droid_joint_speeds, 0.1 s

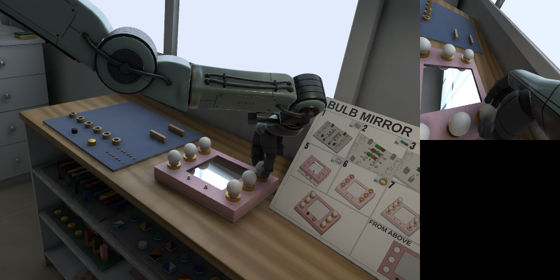R joints 40 49 39 37 -87 -89, 663 -325 75, 0 0 -100, 67 75 0, 40, tips 20 27 148, 30 86 150, 8 85 150, -13 48 79. Torso joints 616. Base. Camera -21 -716 498, 69 58 -43, 67 -74 9

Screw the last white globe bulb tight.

[0.00, -0.01, 0.02, 0.00, -0.01, 0.01, 0.69, -0.011, 0.020, 0.000, 0.000, -0.020, 0.000, 0.000, -0.025, 0.000, 0.000, 0.000, 0.000, 0.000, 0.000, 0.000, 0.00]
